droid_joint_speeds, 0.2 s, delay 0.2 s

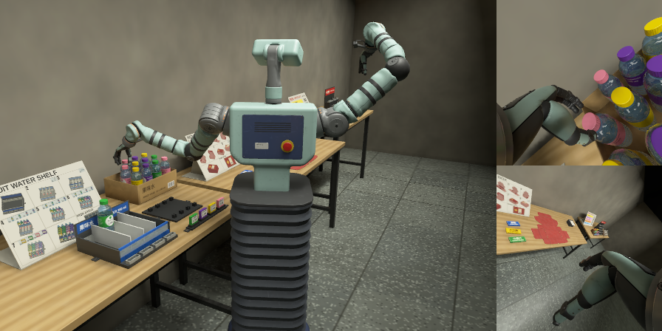R joints 7 130 23 86 152 -94 42, 382 -409 611, 0 0 -100, 100 0 0, 81, tips 13 -10 103, 18 89 104, 3 90 105. L joints 42 24 88 90 0 -94 7, 278 724 176, 0 0 -100, -34 -94 0, 44, tips 13 -11 104, 18 -68 105, 4 -68 105. Torso joints 375. Base. Camera -1565 -8 759, 95 6 -30, 7 -100 0

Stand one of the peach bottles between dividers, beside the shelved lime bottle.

[-0.01, 0.00, 0.00, 0.00, 0.00, 0.01, -0.01, 0.00, 0.000, 0.000, 0.000, 0.000, 0.000, 0.000, 0.000, 0.000, 0.000, -0.05, -0.04, 0.00, -0.03, 0.00, 0.08, 0.00, 0.62, 0.000, -0.010, 0.000, 0.000, 0.017, 0.000, 0.000, 0.017, 0.000, 0.000, 0.000, 0.000, 0.00]
